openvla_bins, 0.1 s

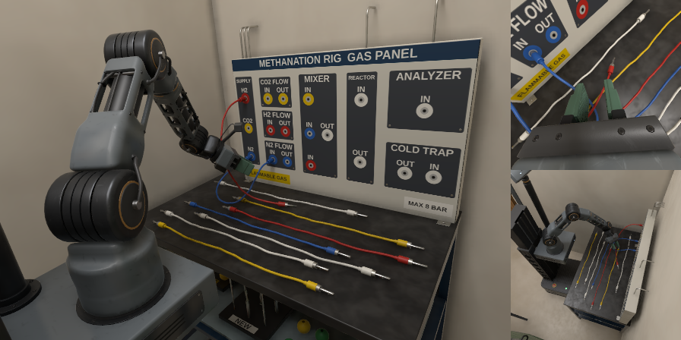R -26 -8 1012, 83 45 33, 21 29 -93, 27. Base. Camera 485, -10 -93 -35

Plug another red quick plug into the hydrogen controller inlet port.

131 141 126 133 135 131 74 128 128 128
